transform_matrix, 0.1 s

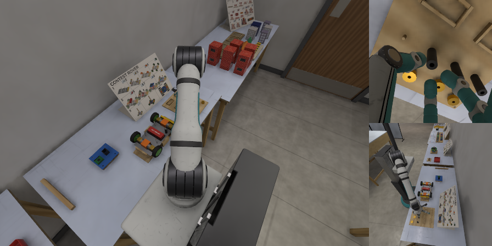R 382 -533 919, 0 0 -100, -34 -94 0, 28, tips 0 -22 147, 112 -37 129, 13 18 147, -13 18 147, -112 -36 130. Base. Camera -18 122 1735, 32 -49 -81, -83 -55 0
matrix: 0.939 -0.345 -0.003 0.382 -0.345 -0.939 -0.001 -0.533 -0.003 0.002 -1.000 0.919; gripper: 0.028; thumb: 0.000 -0.022 0.147; index: 0.112 -0.037 0.129; middle: 0.013 0.018 0.147; ring: -0.013 0.018 0.147; little: -0.112 -0.036 0.130
base: 0.000 0.000 0.000

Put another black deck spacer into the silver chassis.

matrix: 0.939 -0.344 -0.003 0.384 -0.344 -0.939 -0.001 -0.534 -0.003 0.002 -1.000 0.906; gripper: 0.024; thumb: 0.000 -0.019 0.147; middle: 0.011 0.015 0.147; ring: -0.011 0.015 0.147
